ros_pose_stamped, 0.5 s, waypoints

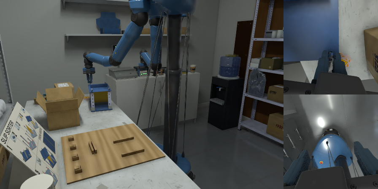R 260 -442 187, 0 0 -100, -78 -62 0, 94. L 598 37 195, 0 0 -100, 93 36 0, 13. Base. Camera -352 1504 573, 30 -91 -28, -95 -31 0
right_pose: {position: {x: 0.2599, y: -0.4423, z: 0.1875}, orientation: {x: 0.901, y: -0.435, z: 0.000, w: 0.001}}
right_gripper: {position: 0.0940}
left_pose: {position: {x: 0.5984, y: 0.0372, z: 0.1948}, orientation: {x: -0.565, y: -0.825, z: 0.001, w: 0.001}}
left_gripper: {position: 0.0129}
base: {forward: 0.0000, left: 0.0000, turn_left: 0.000}

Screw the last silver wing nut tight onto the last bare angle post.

right_pose: {position: {x: 0.2599, y: -0.4424, z: 0.1874}, orientation: {x: 0.901, y: -0.435, z: 0.000, w: 0.001}}
left_pose: {position: {x: 0.5975, y: 0.0371, z: 0.1898}, orientation: {x: -0.289, y: -0.957, z: 0.000, w: 0.000}}
left_gripper: {position: 0.0000}
base: {forward: 0.0000, left: 0.0002, turn_left: 0.000}
